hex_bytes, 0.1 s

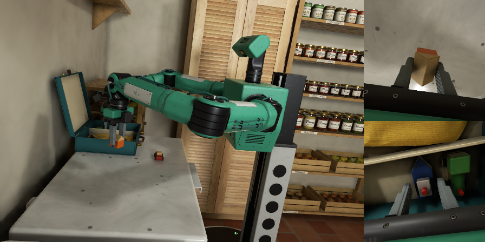R -348 431 1431, 0 100 0, -100 0 -8, 44. L -201 323 927, -1 100 0, 47 0 88, 37. Base. Camera 473, 3 24 97, 99 -11 0

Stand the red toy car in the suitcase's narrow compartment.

8307BF743800800800990800800800800800800AF5800800800
